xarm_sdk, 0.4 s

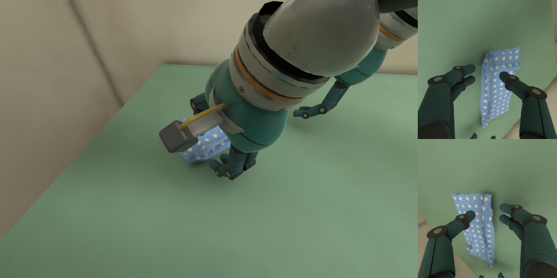R 514 -147 60, 32 30 -90, -65 -61 -44, 43, tips 0 -30 145, 12 30 147, -12 29 147. L 352 26 60, 33 30 -90, 66 61 45, 43, tips 0 30 146, 12 -29 147, -12 -30 147. Base. Head 7 46. Camera 188 10 242, 69 8 -72, 12 -99 0
right.set_servo_cartesian([514.2, -146.9, 59.6, -153.7, 0.0, -46.9])
right.set_gripper_position(290)
right.move_thumb(0.0, -30.4, 145.2)
right.move_index(11.5, 29.9, 147.1)
right.move_middle(-11.5, 29.5, 147.0)
left.set_servo_cartesian([352.2, 26.5, 60.3, 153.5, 0.0, 132.7])
left.set_gripper_position(287)
left.move_thumb(0.0, 30.3, 145.7)
left.move_index(11.5, -28.9, 146.6)
left.move_middle(-11.5, -29.7, 147.2)
base.move(0.0, 0.0, 0.0)
head.move(6.9, 45.7)

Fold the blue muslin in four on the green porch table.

right.set_servo_cartesian([511.6, -149.7, 82.8, -161.4, 0.0, -52.0])
right.set_gripper_position(289)
right.move_thumb(0.0, -31.0, 145.1)
right.move_index(11.5, 29.7, 147.1)
right.move_middle(-11.5, 29.9, 147.0)
left.set_servo_cartesian([365.5, 40.0, 83.5, 161.2, -0.1, 127.1])
left.set_gripper_position(288)
left.move_thumb(0.0, 30.4, 145.7)
left.move_index(11.5, -28.7, 146.9)
left.move_middle(-11.5, -30.0, 147.1)
base.move(0.0, -0.1, 0.0)
